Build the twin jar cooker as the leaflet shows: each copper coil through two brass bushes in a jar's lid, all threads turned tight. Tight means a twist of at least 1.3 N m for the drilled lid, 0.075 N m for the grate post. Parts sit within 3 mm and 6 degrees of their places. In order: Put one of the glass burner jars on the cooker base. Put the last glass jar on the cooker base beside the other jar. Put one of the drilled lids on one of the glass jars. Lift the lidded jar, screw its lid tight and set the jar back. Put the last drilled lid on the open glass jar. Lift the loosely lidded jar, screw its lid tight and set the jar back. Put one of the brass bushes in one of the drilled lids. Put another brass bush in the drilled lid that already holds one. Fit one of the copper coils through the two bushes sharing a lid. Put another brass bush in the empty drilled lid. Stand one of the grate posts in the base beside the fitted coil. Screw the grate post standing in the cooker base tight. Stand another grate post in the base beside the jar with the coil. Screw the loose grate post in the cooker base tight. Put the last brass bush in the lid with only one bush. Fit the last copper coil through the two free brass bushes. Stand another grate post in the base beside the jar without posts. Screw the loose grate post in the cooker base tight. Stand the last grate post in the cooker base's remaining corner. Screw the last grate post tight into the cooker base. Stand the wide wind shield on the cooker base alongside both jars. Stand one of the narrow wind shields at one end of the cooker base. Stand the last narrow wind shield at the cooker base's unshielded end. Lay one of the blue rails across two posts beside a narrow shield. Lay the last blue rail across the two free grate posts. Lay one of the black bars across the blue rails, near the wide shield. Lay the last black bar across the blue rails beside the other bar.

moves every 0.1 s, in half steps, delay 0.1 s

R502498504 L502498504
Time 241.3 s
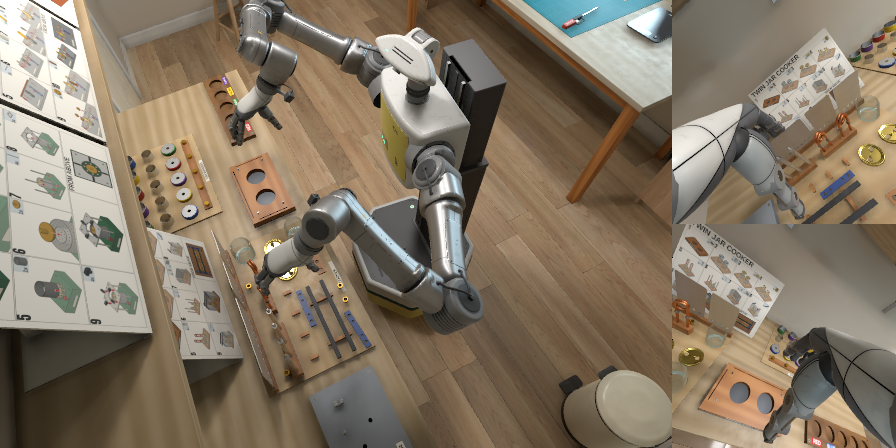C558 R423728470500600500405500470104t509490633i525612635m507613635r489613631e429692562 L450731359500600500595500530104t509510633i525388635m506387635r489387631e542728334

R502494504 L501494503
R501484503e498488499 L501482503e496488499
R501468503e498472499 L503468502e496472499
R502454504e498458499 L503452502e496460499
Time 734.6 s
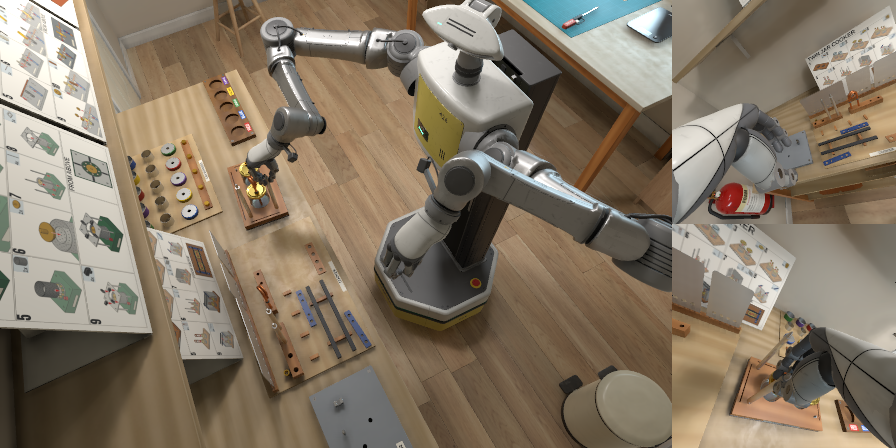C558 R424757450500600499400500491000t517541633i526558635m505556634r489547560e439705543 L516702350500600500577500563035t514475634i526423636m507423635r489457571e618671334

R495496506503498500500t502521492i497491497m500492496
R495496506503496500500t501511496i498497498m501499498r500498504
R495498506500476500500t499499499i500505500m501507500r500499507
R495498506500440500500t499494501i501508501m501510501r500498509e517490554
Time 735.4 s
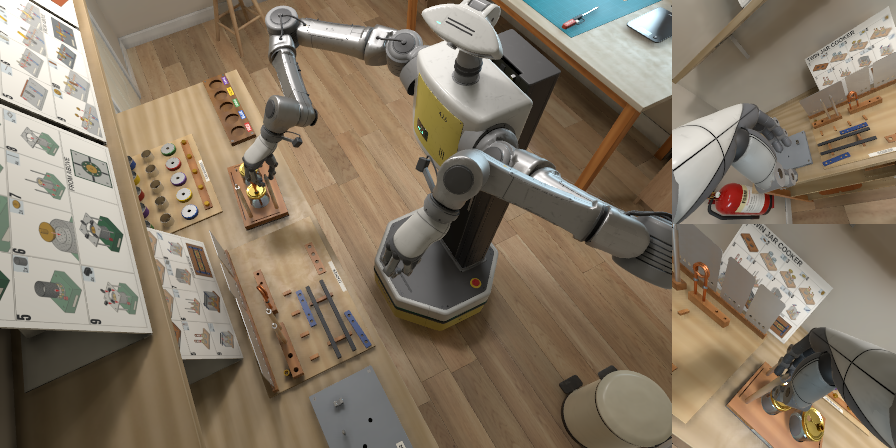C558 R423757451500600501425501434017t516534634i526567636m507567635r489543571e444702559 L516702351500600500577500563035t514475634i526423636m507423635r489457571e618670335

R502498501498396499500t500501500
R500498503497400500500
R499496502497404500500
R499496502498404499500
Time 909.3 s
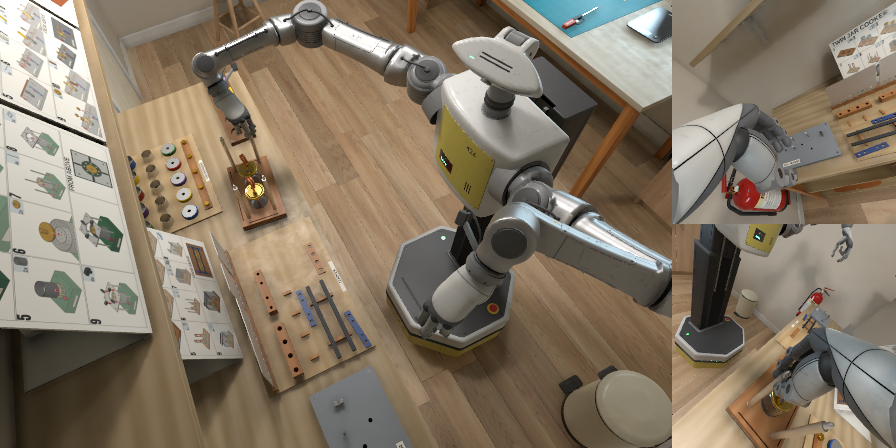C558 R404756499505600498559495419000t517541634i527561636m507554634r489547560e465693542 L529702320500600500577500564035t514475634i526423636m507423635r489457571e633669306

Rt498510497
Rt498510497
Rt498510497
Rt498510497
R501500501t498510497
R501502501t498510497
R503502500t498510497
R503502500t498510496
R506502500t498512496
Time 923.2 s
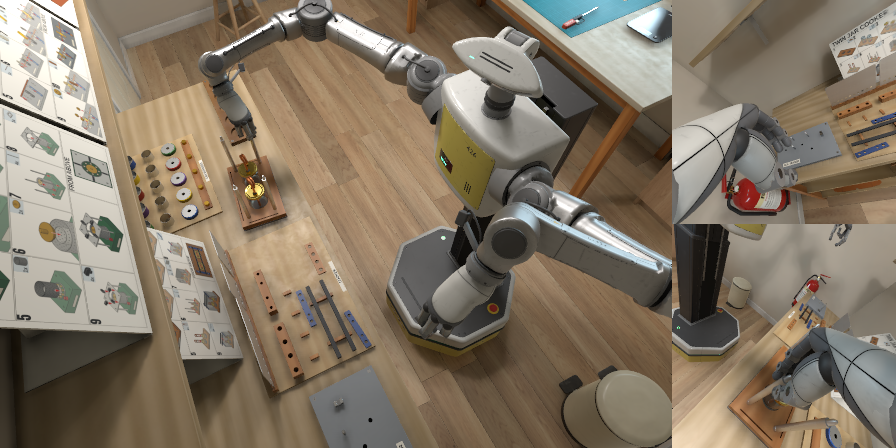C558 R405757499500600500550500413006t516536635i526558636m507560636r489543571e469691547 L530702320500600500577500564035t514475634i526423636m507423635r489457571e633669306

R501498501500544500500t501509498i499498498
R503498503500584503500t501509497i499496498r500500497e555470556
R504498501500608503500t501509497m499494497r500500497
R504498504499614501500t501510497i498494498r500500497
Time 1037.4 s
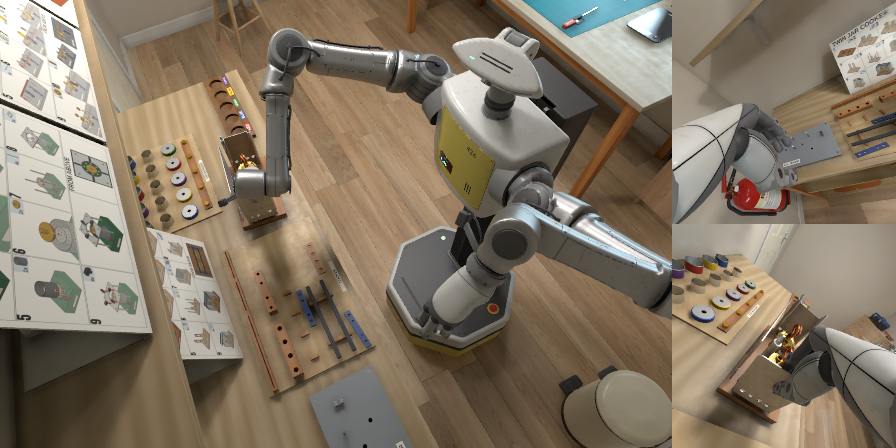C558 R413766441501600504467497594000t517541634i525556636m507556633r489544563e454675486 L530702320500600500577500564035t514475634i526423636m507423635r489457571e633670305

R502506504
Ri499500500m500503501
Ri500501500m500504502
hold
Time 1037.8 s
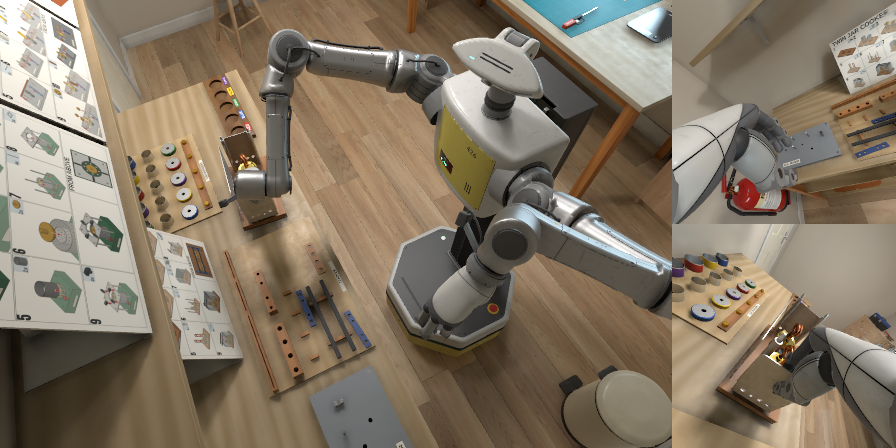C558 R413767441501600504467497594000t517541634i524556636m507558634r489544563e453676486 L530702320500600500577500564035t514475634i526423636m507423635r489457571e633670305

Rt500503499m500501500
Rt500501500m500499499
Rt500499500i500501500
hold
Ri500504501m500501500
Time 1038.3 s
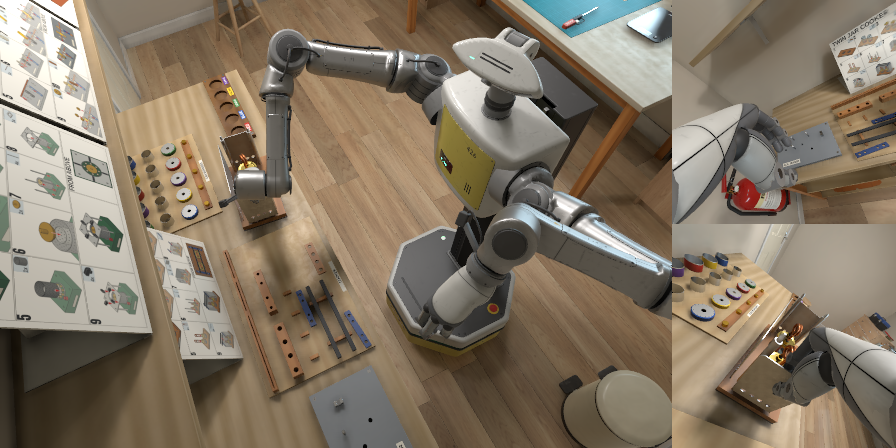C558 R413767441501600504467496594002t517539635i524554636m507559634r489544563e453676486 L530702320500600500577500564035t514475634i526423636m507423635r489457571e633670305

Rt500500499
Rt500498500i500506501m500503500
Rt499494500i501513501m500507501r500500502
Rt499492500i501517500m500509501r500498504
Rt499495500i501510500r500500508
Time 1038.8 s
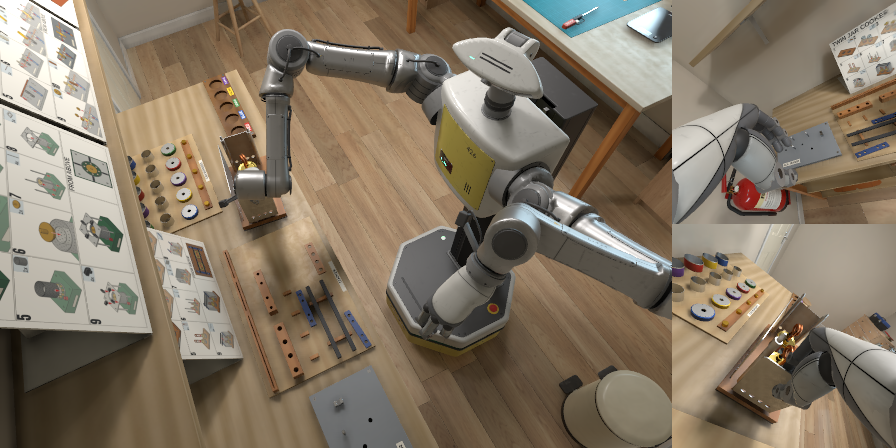C558 R413767441501600504467497594013t516534635i524562637m507564635r489543564e453676486 L530702320500600500577500564035t514475634i526423636m507423635r489457571e633670305

Rt500499500i501504499m499502501
Rt500502500r500502506
Rr500501504
hold
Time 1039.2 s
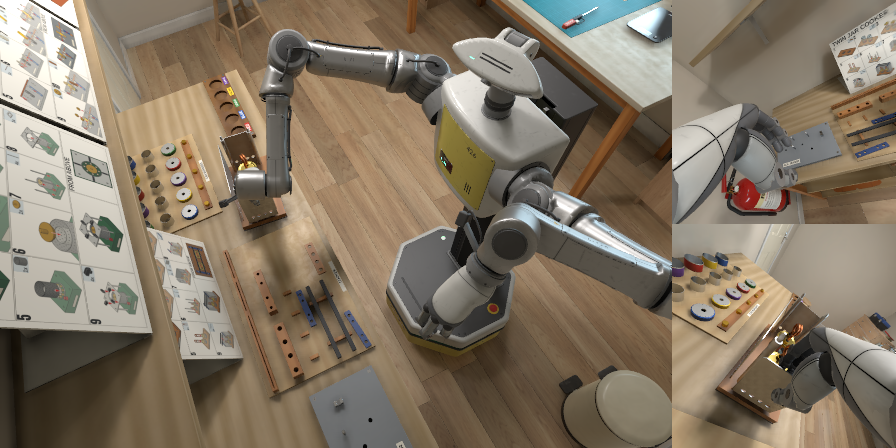C558 R413767441501600504467497594020t515532635i525569636m507568636r489544573e453676486 L530702320500600500577500564035t514475634i526423636m507423635r489457571e633670305

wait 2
Rm500501500
R500490503r500500499
R500480503
R500466503
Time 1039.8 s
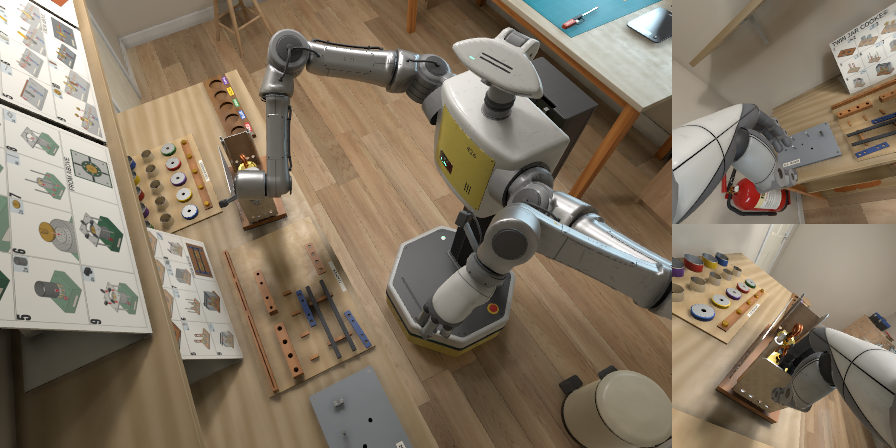C558 R412766441501600504467497594020t516533635i525569636m507569636r489544574e454675487 L530702320500600500577500564035t514475634i526423636m507423635r489457571e633670305

R501458501r500499498
R500452500
R499454501
R500458503
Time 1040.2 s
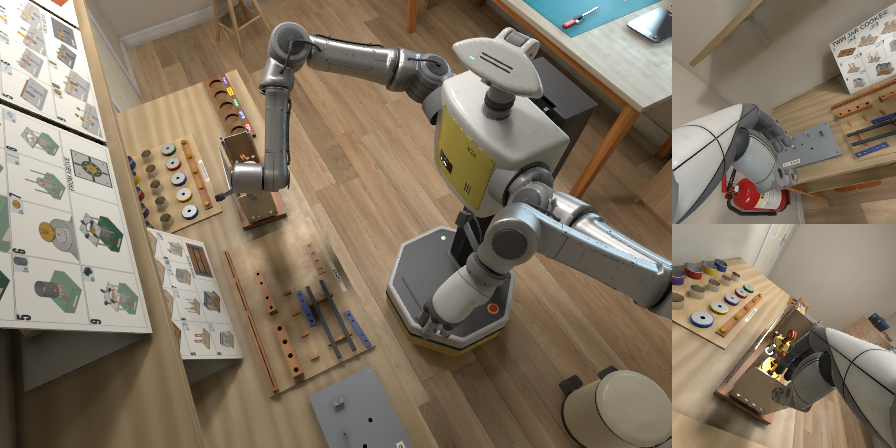C558 R412758441501600504467497594020t516533635i525569636m507569636r489543572e455671488 L530702320500600500577500564035t514475634i526423636m507423635r489457571e633670305

R500466503
R500480503e505488494
hold
hold
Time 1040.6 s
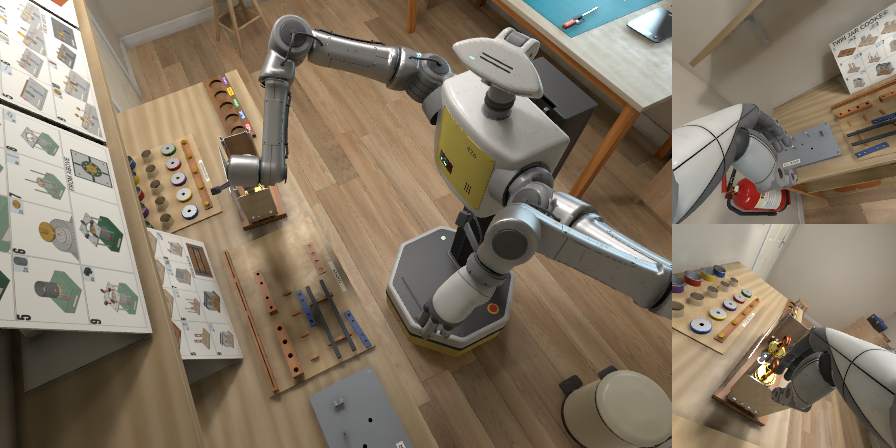C558 R412752441501600504467497594020t516533635i525569636m507569636r489543572e456668488 L530702320500600500577500564035t514475634i526423636m507423635r489457571e633670305

hold
R516492485500490500500t500502500i500497500m500497500
R532484467500480500500t501506500i500494500m500494500
R546476448499472501500i500494500
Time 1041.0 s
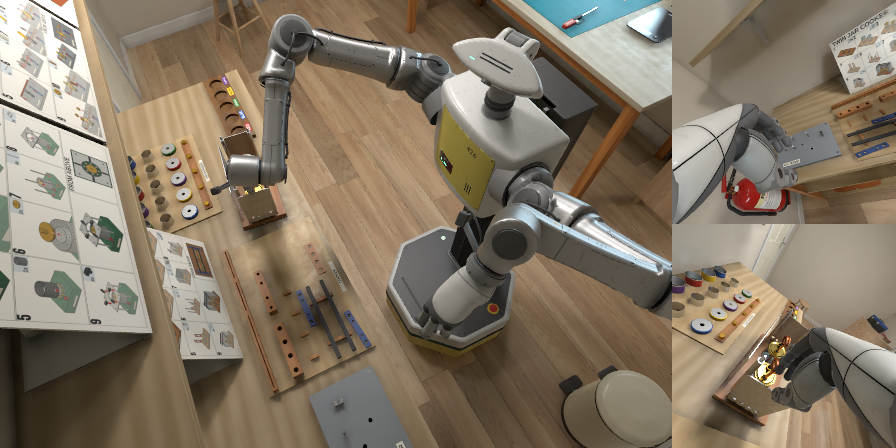C558 R414751439501600504463497593017t516534635i526567636m506567636r489543572e457666487 L529702320500600500577500564035t514475634i526423636m507423635r489457571e633670305

R554472436499466501500t501505500i500494500m500495500
R558474428500462500500t500504499i500497499m500497499r500500499
R559478427500460500500t500501500i500498500r500501500
R558484428500460500500e512482460
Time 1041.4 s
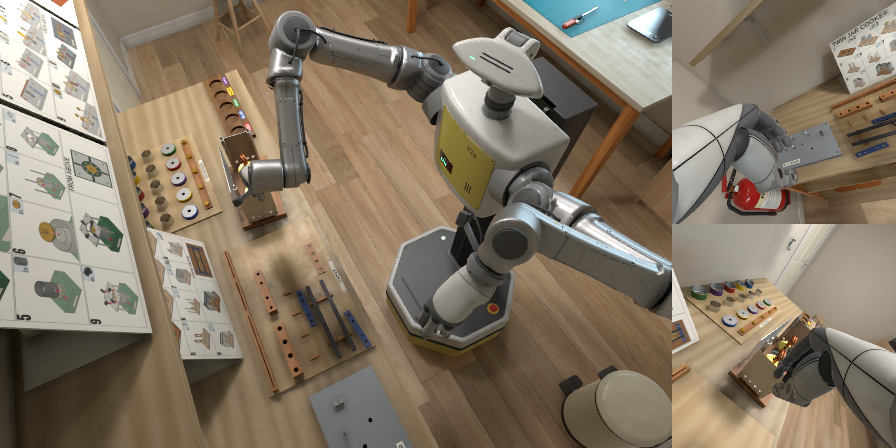C558 R423747427499600504445496583005t517540634i526561636m506562636r489543571e459663483 L530702320500600500577500564035t514475634i526423636m507423635r489457571e633670305

R559490430500460500500e513484458
R559494430500460500500e511490457
R559496430499460499500t500501500e510496458
R559498430499462499500r500499500
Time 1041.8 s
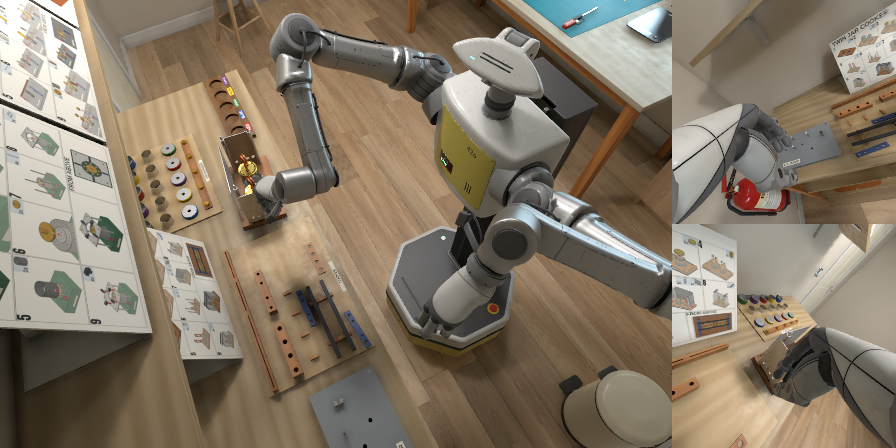C558 R435745412498600505423495564005t517540635i526560636m506561635r489544572e461660475 L530702320500600500577500564035t514475634i526423636m507423635r489457571e633670305

R559500430497462500500
R558498428497460500500
R559498430499460499500
R559498430500460500500
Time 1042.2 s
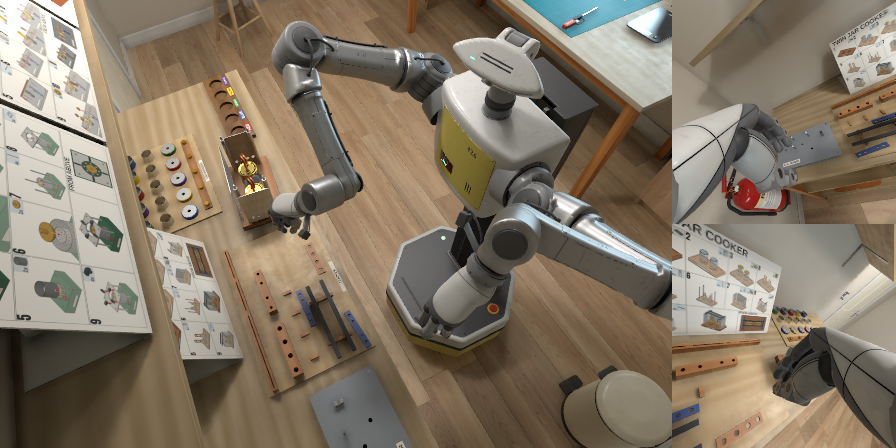C558 R448745395497600503407496537004t517541634i526560636m506561635r489543572e464660464 L530702319500600500577500564035t514475634i526423636m507423635r489457571e633670305

R559498430499460501500e515502452
R558500428497460500500e517502454
R559502430497462500500
R559510430499462499500
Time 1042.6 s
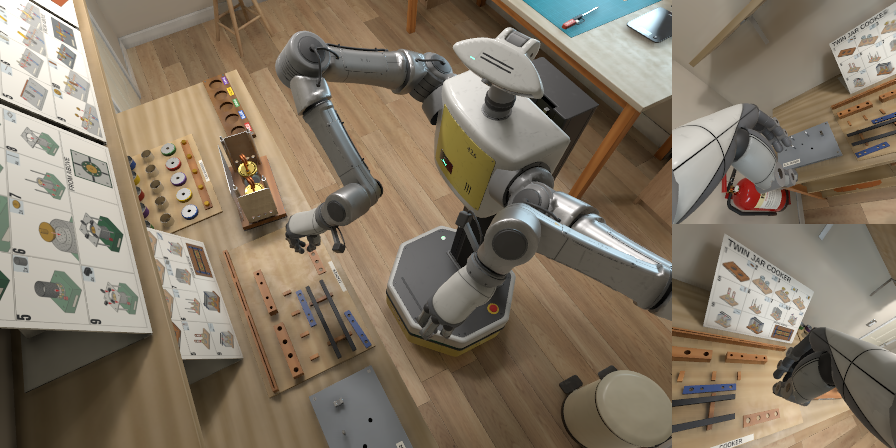C558 R460745379495600502401495510004t517541634i526560636m506561635r489543572e468660454 L530702319500600500577500564035t514475634i526423636m507423635r489457571e633670305

R559520430499460499500
R555540431497460500500
R553558434497462500500e508544446
R549578442497468500500e506556444
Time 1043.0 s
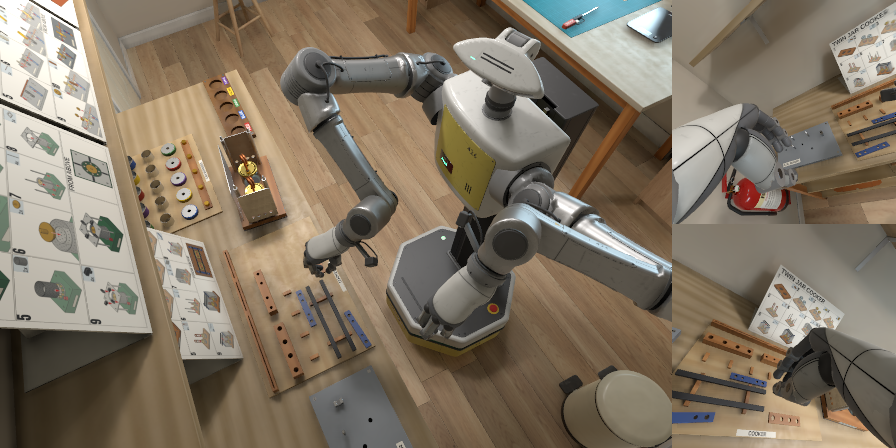C558 R471749366495600501401495485004t517541634i526560636m506561635r489543572e469664447 L530702319500600500577500564035t514475634i526423636m507423635r489457571e632670305

R542590449497472500500e504566447
R538598457499474499500e501576450
R536598460499476499500e503578454
R533594463496478499500e506580457
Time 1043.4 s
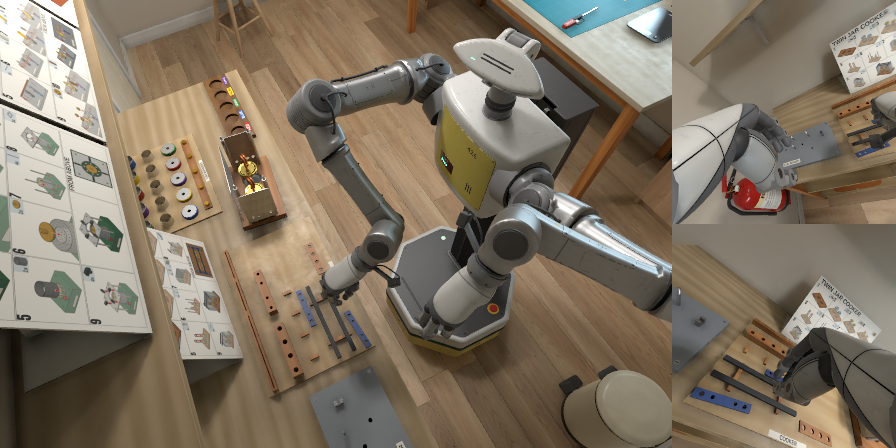C558 R481769353495600501407496462004t517541634i526560636m506561635r489543572e471680433 L530702319500600500577500564035t514475634i526423636m507423635r489457571e632670305

R529588464497480500500e508572464
R524568473497484500500e508558473
R516546482497488500500e505544483
R505524494e501524493
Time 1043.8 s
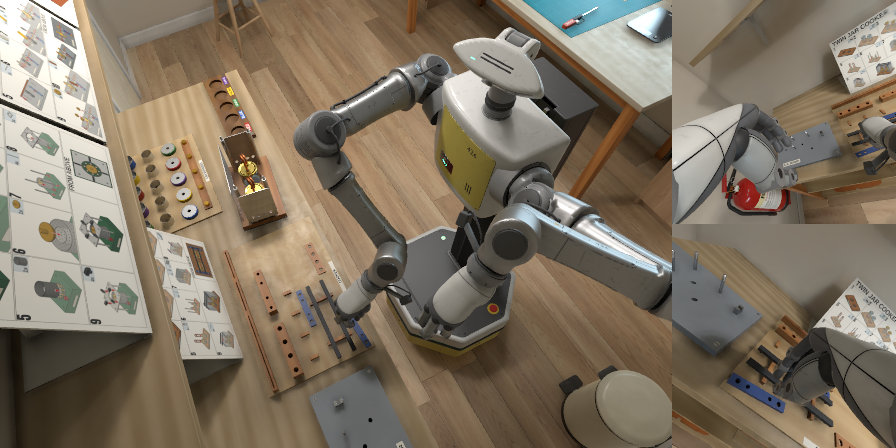C558 R486784346495600499413495451004t517541634i526560636m506561635r489543572e473690427 L530702319500600500577500564035t514475634i526423636m507423635r489457571e632670305

hold
hold
hold
hold
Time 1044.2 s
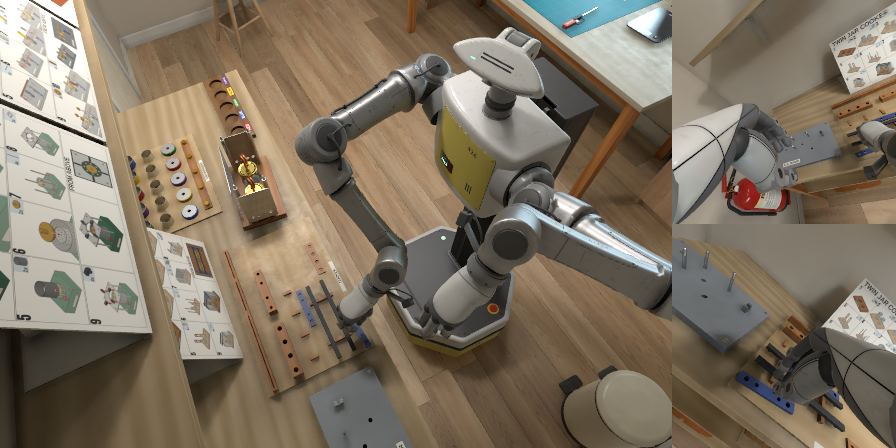C558 R487787345495600498414495449004t517541634i526560636m506561635r489543572e473692427 L530702319500600500577500564035t514475634i526423636m507423635r489457571e633670305

hold
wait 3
R502514504494500498500
R500528506488500495500
R499536507487500494500
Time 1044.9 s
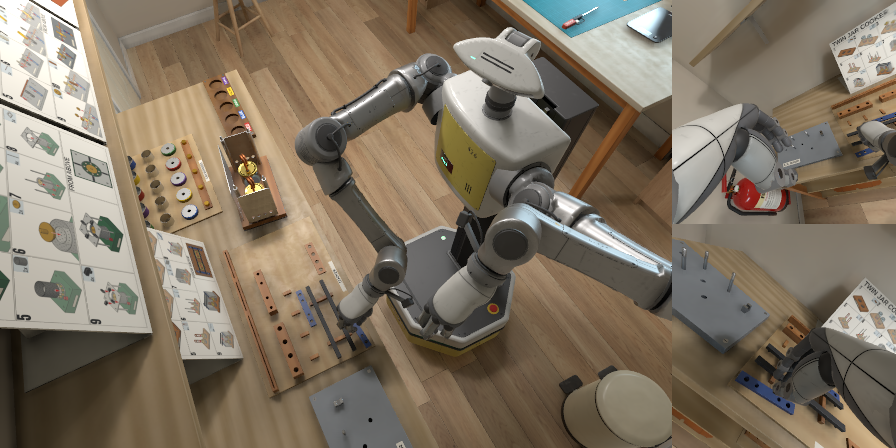C558 R487789345496600496414495449004t517541634i526560636m506561635r489543572e471696428 L530702319500600500577500564035t514475634i526423636m507423635r489457571e633670305

R499532507488500495500
R503524508494502498500
R505514512499504499500
R508508518500508500500e504500496
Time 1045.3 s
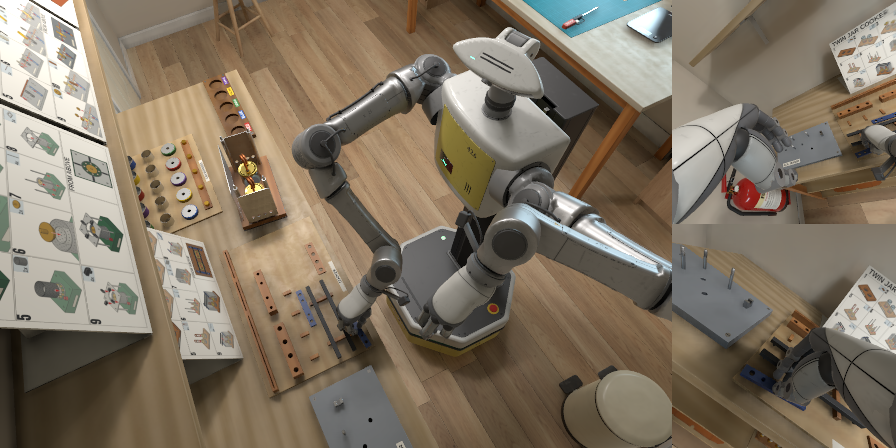C558 R487795346499599490413494451004t517541634i526560636m507561635r489543572e469701430 L530702320500600500577500564035t514475634i526423636m507423635r489457571e633670305

R509506526501510499500m500500501e501500499 Le496506496
R507502528501512499500e499502501
R509500529500512497500e497502503
R507490522
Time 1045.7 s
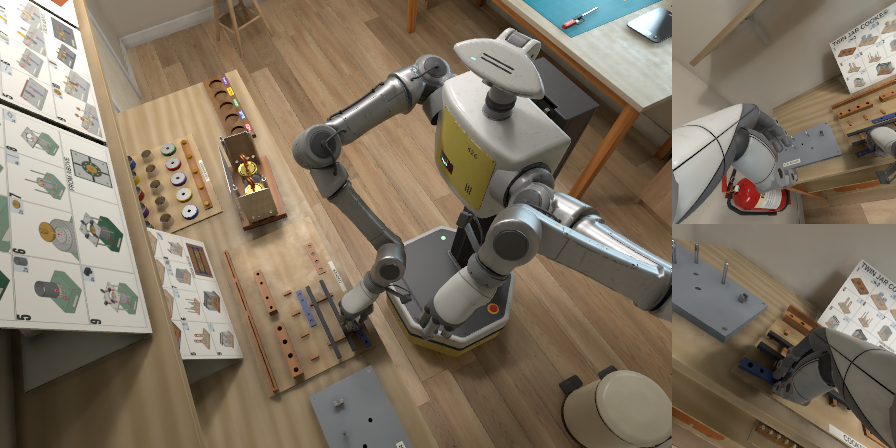C558 R488795350498599490410494457004t517541635i526560636m507561635r489543572e469700430 L530702319500600500577500564035t514475634i526423636m507423635r489457571e632670305

R505476512501504499500
R502464504
R501460501
R500472503
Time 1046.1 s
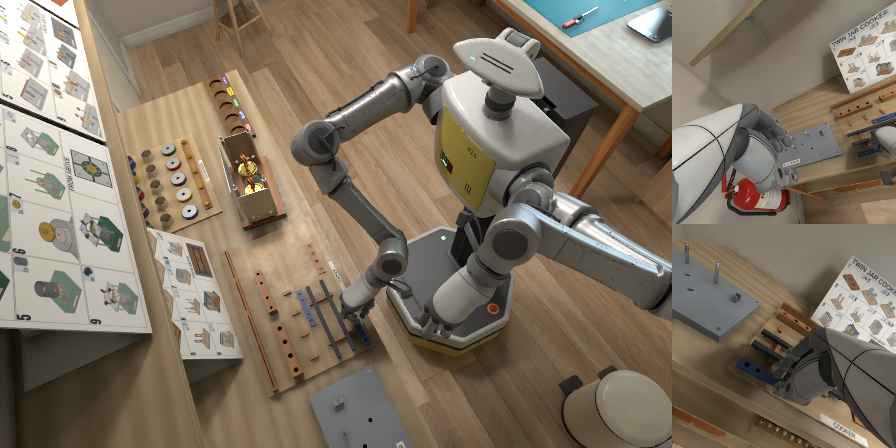C558 R489792352499599490409495459004t517541635i526560636m507561636r489543572e468698431 L530702319500600500577500564035t514475634i526423636m507423635r489457571e632670305

hold
hold
hold
Rt500498500i500503500m500499499
Rt498488502i500515503m499492492
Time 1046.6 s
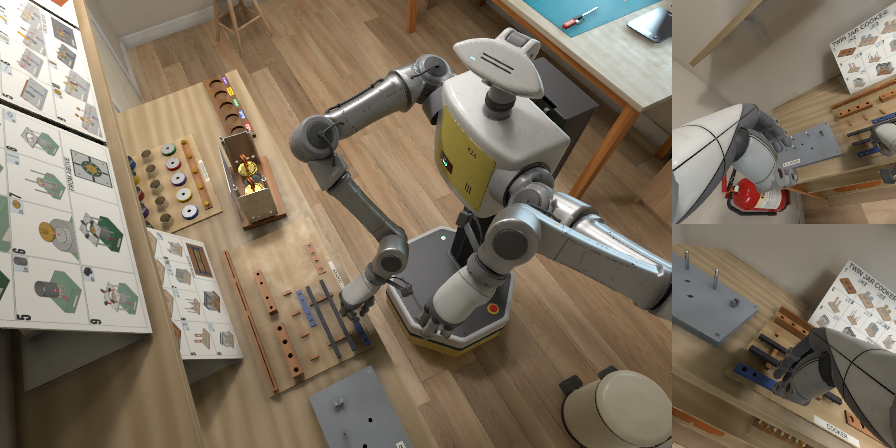C558 R489788352499600490409495459004t517541635i526561636m507561636r489543572e468695432 L530702319500600500577500564035t514475634i526423636m507423635r489457571e632670305

Rt495472503i499528504m499483473
Rt494465501i493540500m500486456
Rt495466497i494531496m501496459
Rt496476495i494520495m501502478
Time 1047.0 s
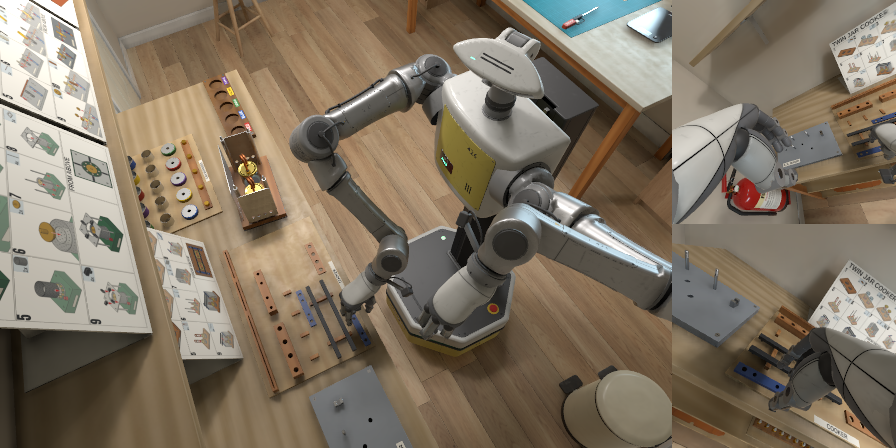C558 R489788352499600490409495459037t512514638i524591639m506544605r489543572e468695432 L530702319500600500577500564035t514475634i526423636m507423635r489457571e632670305

Ri496511497
Rm500501497
Rm500501497
R509500502503500500500t501506501i500496501m500501498
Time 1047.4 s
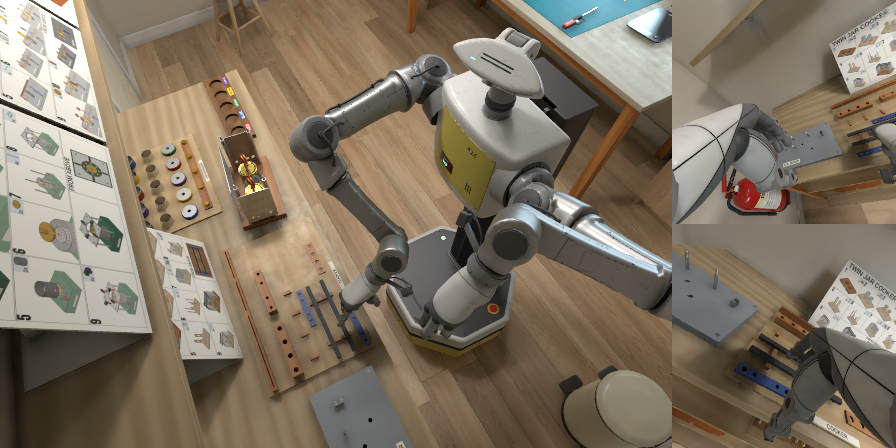C558 R489788352499600490409495459072t509490633i517611635m507546582r489543572e468695432 L530702319500600500577500564035t514475634i526423636m507423635r489457571e632670305

R524506503508500499500t501504501i500494501
R533508502511500499500t500508502i500492502m500500499r500501499
R534510504514500499500t500502500i499499500m500501500r500501500e528494469
R524506503511500499500t500501500i500499500m500501500e521496476 Le497502497
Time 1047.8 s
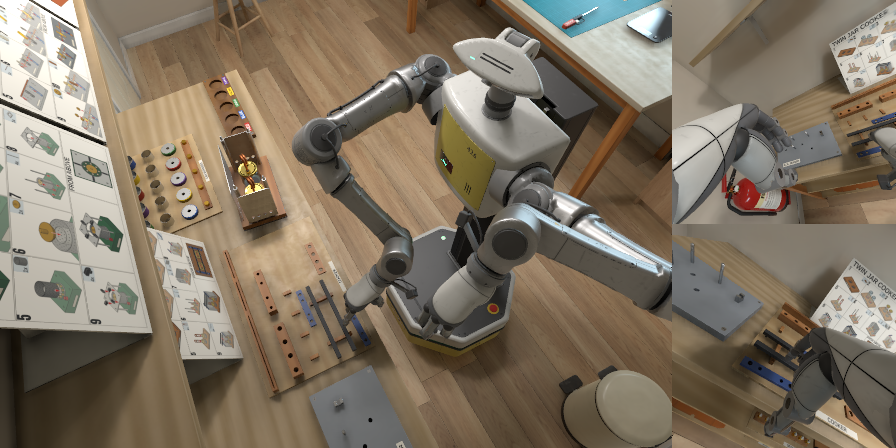C558 R493790353500600496409498459063t510497634i517604636m507547580r489544571e472695427 L530702319500600500577500564035t514475634i526423636m507423635r489457571e632670305

R514502502t500504501i500496501m500500499r500500499e512500487
Rt500500499i500501500m500499500r500499500
Rt500501500i500501500
Rt500504500i500496500m500500499r500500499
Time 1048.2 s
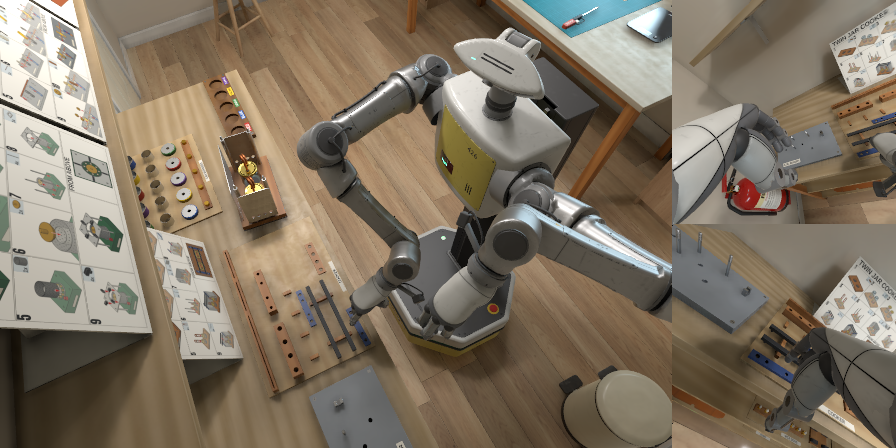C558 R496791353500600500409500459060t510499634i516604636m507547580r489543571e473695426 L530702319500600500577500564035t514475634i526423636m507423635r489457571e632670305

Rt500499500i500502499m500500501r500501500
Rt499500500i500502500m500500501
Rt500497499i500503499m500500501r500500501
R502500504
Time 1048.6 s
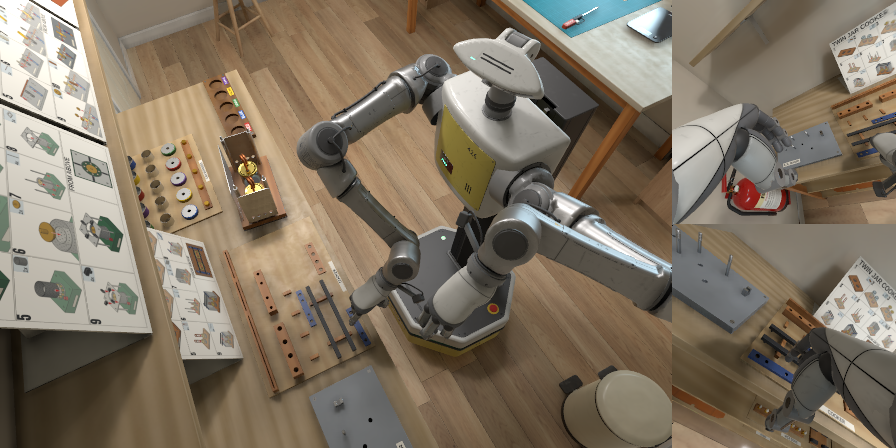C558 R496791353500600500409500459061t510499634i516605636m507547581r489544571e473695426 L530702319500600500577500564035t514475634i526423636m507423635r489457571e632670305

R500510503
R500522500
R500526500
R501522501
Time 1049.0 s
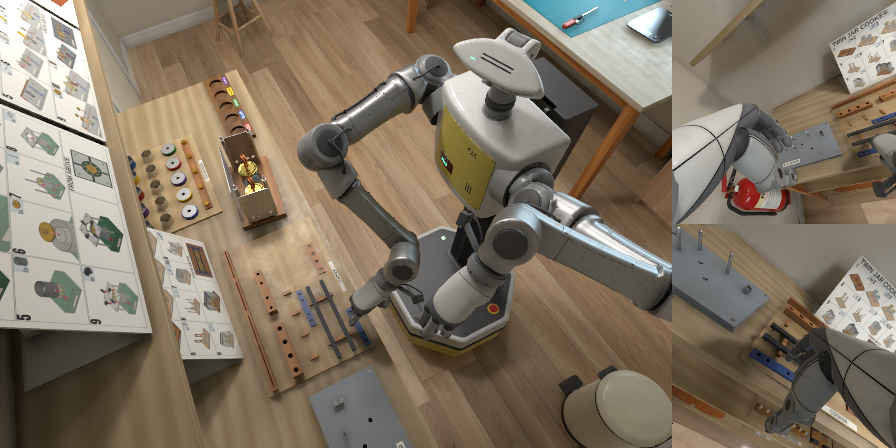C558 R496793353500600500409500459062t510498633i516604635m507547580r489544571e473697425 L530702319500600500577500564035t514475634i526423636m507423635r489457571e632670305

R507512504
R515504508
R518498510
R516498509
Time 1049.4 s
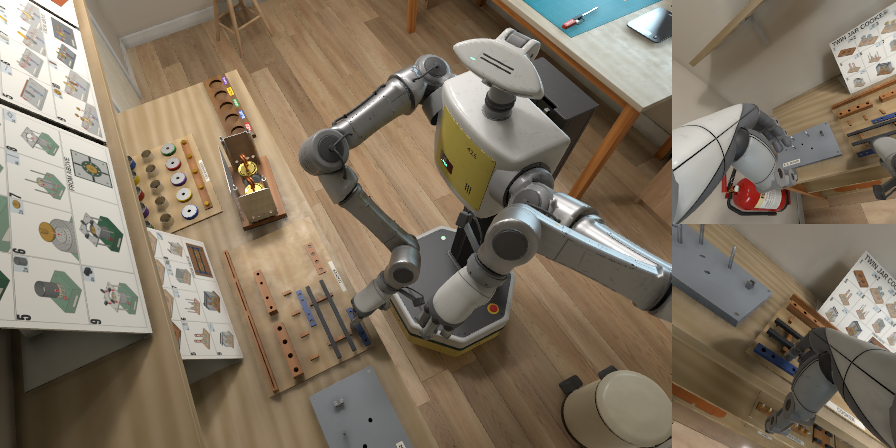C558 R497796353500600500409500459063t510498633i516606635m507547581r489544571e474700424 L530702319500600500577500564035t514475634i526423636m507423635r489457571e632670305

R510498506
hold
hold
Ri500498500
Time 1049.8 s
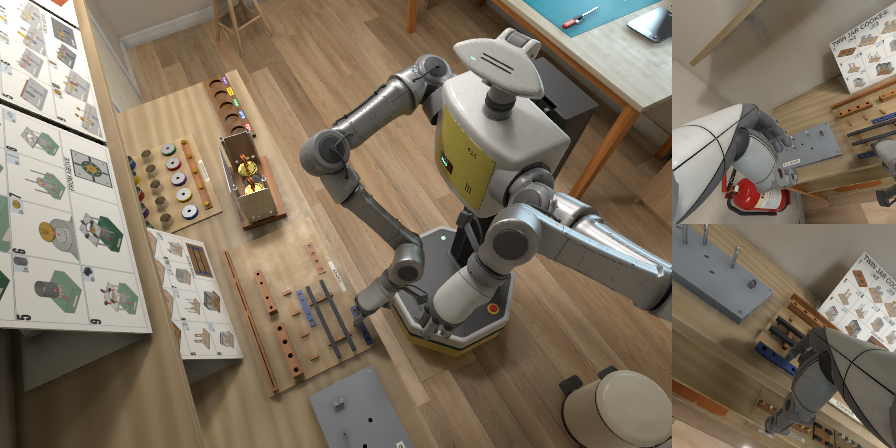C558 R499796354500600500409500459063t510498633i516606635m507547580r489544571e474700424 L530702319500600500577500564035t514475634i526423636m507423635r489457571e632670305

R500496503t501503500
R499488501t501507500i500499500
R499478501t502509500e501480501
R497468500t502510496 Le499500499
R494466500t502510493
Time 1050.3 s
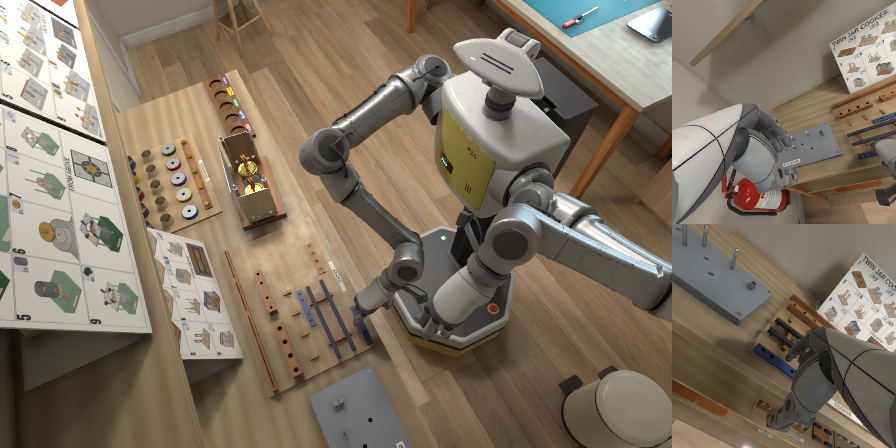C558 R499794354500600500409500459055t511504633i516604635m507547580r489544571e474698424 L530702319500600500577500564035t514475634i526423636m507423635r489457571e632671305

R487474497t503510491
R484488494t502509492
R481496491t502510496
R483502493t501508498
